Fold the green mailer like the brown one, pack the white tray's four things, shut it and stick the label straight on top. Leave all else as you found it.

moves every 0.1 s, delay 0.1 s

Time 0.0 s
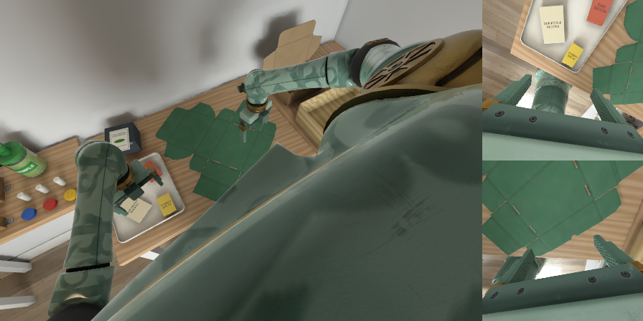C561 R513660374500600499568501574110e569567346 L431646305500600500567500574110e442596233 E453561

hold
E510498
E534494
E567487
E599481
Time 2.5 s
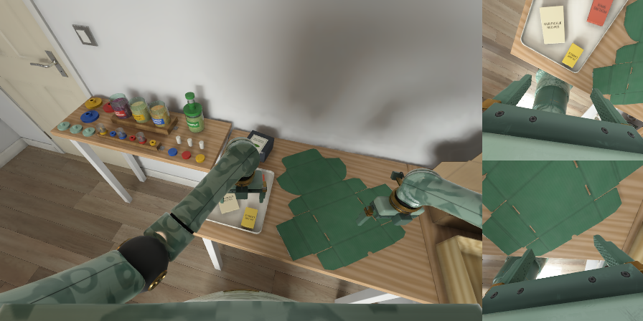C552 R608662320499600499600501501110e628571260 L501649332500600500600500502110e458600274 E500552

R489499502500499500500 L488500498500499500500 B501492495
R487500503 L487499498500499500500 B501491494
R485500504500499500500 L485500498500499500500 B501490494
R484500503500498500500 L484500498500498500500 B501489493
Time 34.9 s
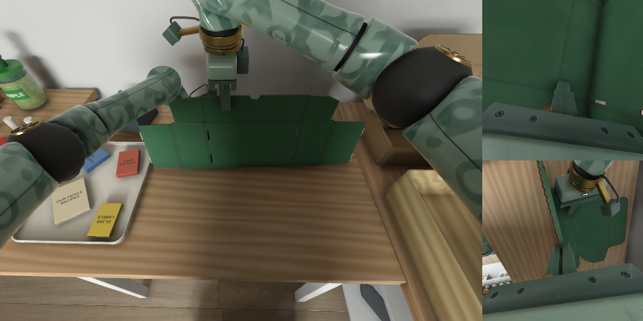C552 R493571347500600507497493600003e555534309 L485617359554581480501475403000e430559304 E500552

hold
Re504496500
Re507485500
R502500502e508477500
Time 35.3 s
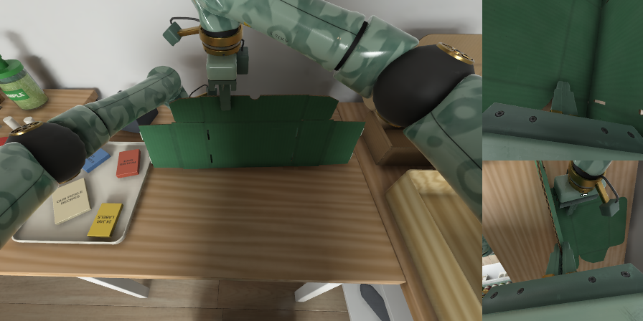C552 R493571347500600507497493600003e556532309 L485617359554581480501475403000e430559304 E500552

Re507475499
Re506474497
Re503473496
Re501477496
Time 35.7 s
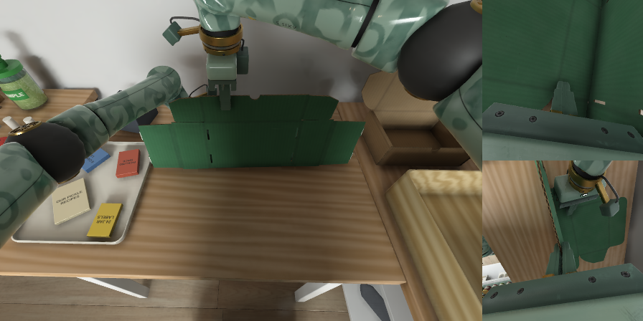C552 R493571347499600507497493600003e557521308 L485617359554581479501475403000e430559304 E500552

hold
hold
hold
R502500496
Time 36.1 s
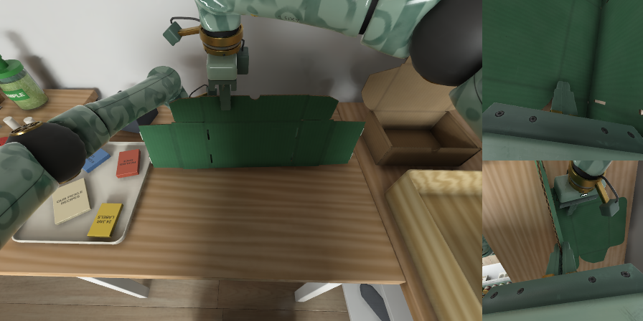C552 R493571347499600507497493600003e557518307 L485617359554581479501475403000e430559304 E500552

R502499487
R502499473
R501500460
R501506451500500500500
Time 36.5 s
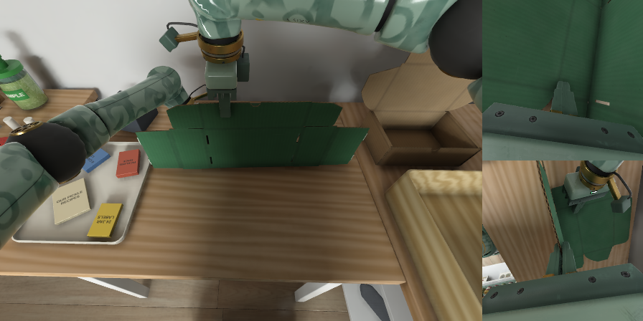C552 R494571336499600509498491600003e562515307 L485617359554581479501475403000e430559304 E500552

R501513448498500500500e514490497
R501518453496500500500e507497499
R500520461494500500500e503504501
R500517473494500500500
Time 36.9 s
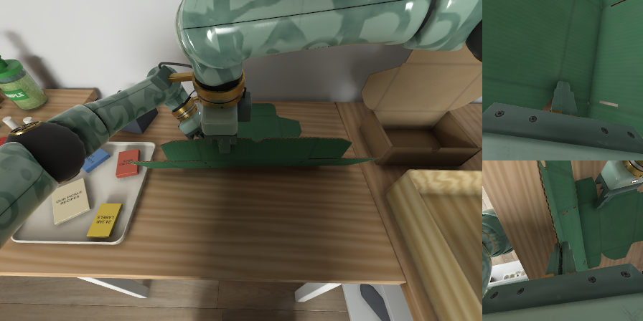C552 R494578317500600508498492600003e566513306 L485617358554581479501474403000e430559304 E500552

R500513482495500500540
R500506490496500500540
R500501495496500500540
R501500500498500500521
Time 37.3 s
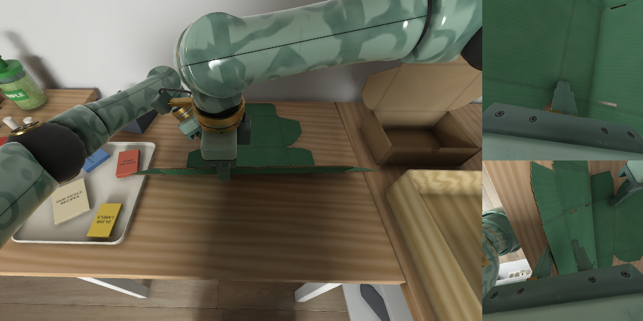C552 R494581313500600504498496600045e566515306 L485617359554581479501475403000e430559304 E500552

hold
hold
R500499500
R500493499
R500486499500501500464
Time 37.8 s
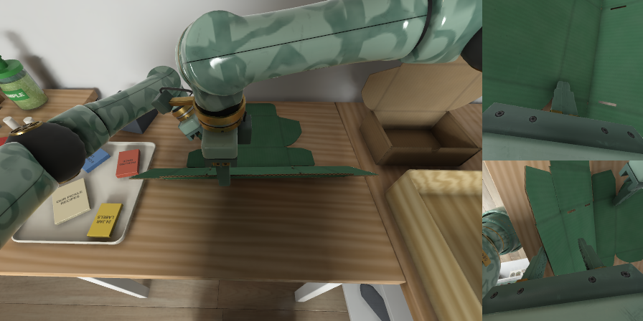C552 R495581312500600504498496600057e567514306 L485617359554581479501475403000e430559304 E500552

R502480500500505502500
R505478502500510504500 L499510496
R508485506501518506500 L497505495
R509495509501526509500 L494499494
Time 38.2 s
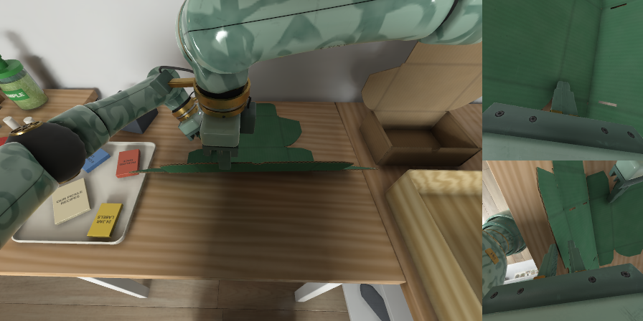C552 R496572313496600505509496599021e571508304 L485617358554581479501475403000e429559304 E500552

R509501509501529510500 L487484493
R510503509501529510480 L480469494499499501530
R511507509500528511500 L476468495495492500500e468483495
R512511509498527511500 L474476496491484499500
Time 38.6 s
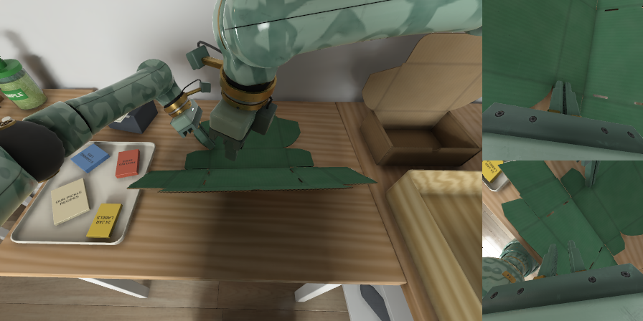C552 R500573317484598511551499586003e582508302 L479608356554582479503473404030e418554302 E500552

R514517509496527512500 L472484498488478498500
R514521509494527513500 L470488499486474497500
R515524508493527513500 L471491499486473497500
R515524508493527513500 L474493499486474497511
